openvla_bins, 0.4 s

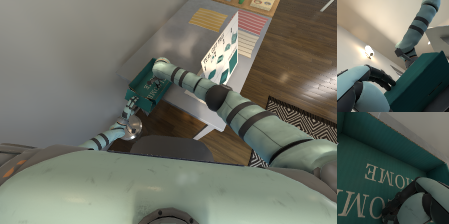R -63 -163 708, 11 58 81, -42 -71 56, 0, tips 10 29 103, 18 35 103, 4 38 103. L -182 -56 658, 51 -67 54, -12 56 82, 60, tips 12 -4 105, 18 -76 105, 4 -76 106. Base. Head 6 63. Camera 1400, -1 -39 -92

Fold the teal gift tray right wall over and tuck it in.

128 128 128 128 128 128 0 128 128 128 128 128 128 128 128 128 130 126 135 131 129 128 185 128 128 128 128 128 128 127 129 128 128 128 128 128 128
